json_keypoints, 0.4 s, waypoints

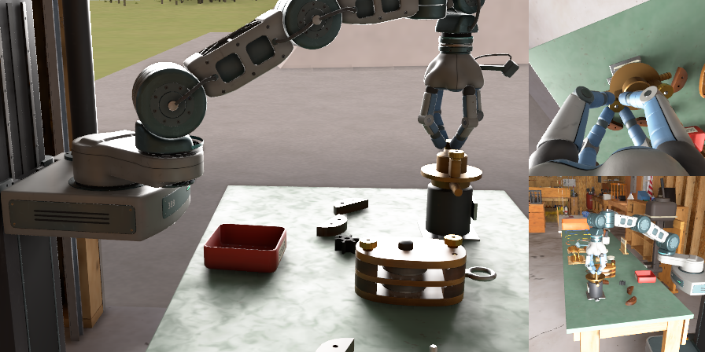R 668 132 167, 0 0 -100, -85 -52 0, 18, tips 0 -18 157, 18 0 156, 0 19 157, -19 0 157. Base. Camera 549 -1211 449, -16 95 -26, 99 17 0
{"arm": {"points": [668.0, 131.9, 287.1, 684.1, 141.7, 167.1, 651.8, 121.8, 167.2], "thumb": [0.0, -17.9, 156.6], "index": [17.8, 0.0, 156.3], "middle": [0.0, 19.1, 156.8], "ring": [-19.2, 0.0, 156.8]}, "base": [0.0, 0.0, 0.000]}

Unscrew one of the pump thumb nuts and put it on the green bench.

{"arm": {"points": [668.3, 131.9, 288.7, 691.4, 141.0, 168.7, 645.1, 122.6, 168.7], "thumb": [0.0, -25.1, 156.9], "index": [25.4, 0.0, 156.7], "middle": [0.0, 25.8, 157.3], "ring": [-26.8, 0.0, 157.2]}}
